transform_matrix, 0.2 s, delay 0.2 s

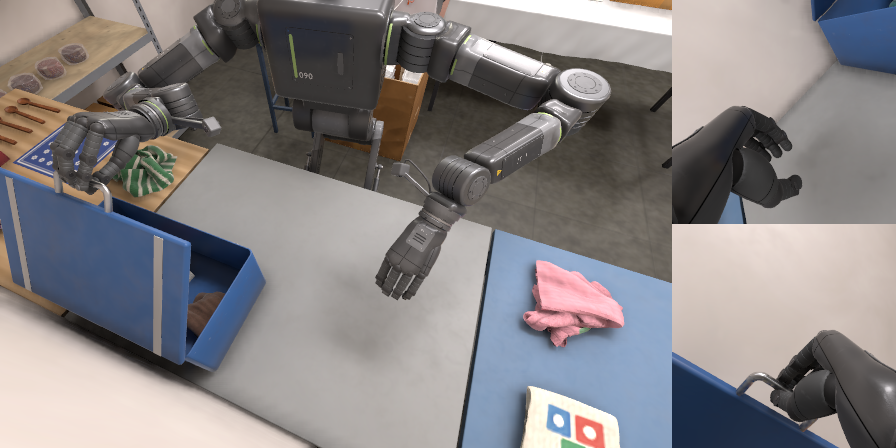R 581 -220 1161, 92 -14 -37, 37 -5 93, 0, tips 15 36 125, 18 50 125, 4 52 124, -12 52 122, -28 49 110. L 519 257 942, 19 -9 -98, -89 42 -21, 30, tips 15 -24 124, 21 -70 125, 4 -69 125, -13 -70 122, -28 -72 109. Base. Camera 785 213 1514, -53 -13 -84, -24 97 0
right matrix: 0.146 0.370 0.918 0.581 0.989 -0.050 -0.138 -0.220 -0.005 0.928 -0.373 1.161; gripper: 0.000; thumb: 0.015 0.036 0.125; index: 0.018 0.050 0.125; middle: 0.004 0.052 0.124; ring: -0.012 0.052 0.122; little: -0.028 0.049 0.110
left matrix: -0.425 -0.886 0.188 0.519 -0.905 0.415 -0.089 0.257 0.001 -0.208 -0.978 0.942; gripper: 0.030; thumb: 0.015 -0.024 0.124; index: 0.021 -0.070 0.125; middle: 0.004 -0.069 0.125; ring: -0.013 -0.070 0.122; little: -0.028 -0.072 0.109
base: 0.000 0.000 0.000

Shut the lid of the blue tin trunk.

right matrix: 0.146 0.414 0.898 0.551 0.989 -0.059 -0.134 -0.216 -0.002 0.908 -0.418 1.140; thumb: 0.019 0.060 0.116; index: 0.020 0.039 0.121; middle: 0.004 0.049 0.123; ring: -0.012 0.050 0.121; little: -0.027 0.048 0.109
left matrix: -0.425 -0.885 0.189 0.519 -0.905 0.415 -0.089 0.256 0.001 -0.209 -0.978 0.942; gripper: 0.031; middle: 0.004 -0.070 0.125; ring: -0.013 -0.070 0.121
